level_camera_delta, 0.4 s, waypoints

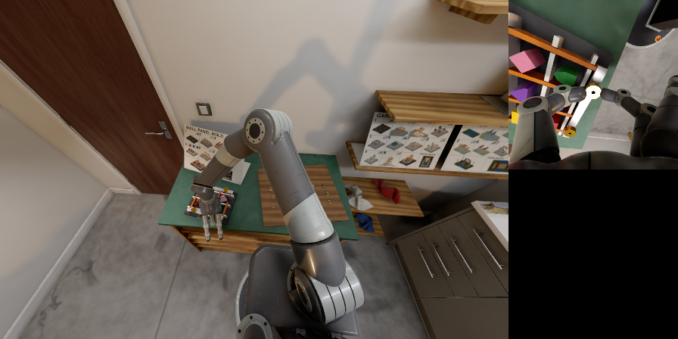R -209 870 357, 0 100 -6, 14 -6 -99, 22, tips 0 -23 158, 30 125 157, 0 22 160, -30 125 156. Base. Camera 1791, 0 79 61, 100 0 0

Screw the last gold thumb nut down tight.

R500501499500502500483t500513493i500491508m500477487r500490508 B500500500
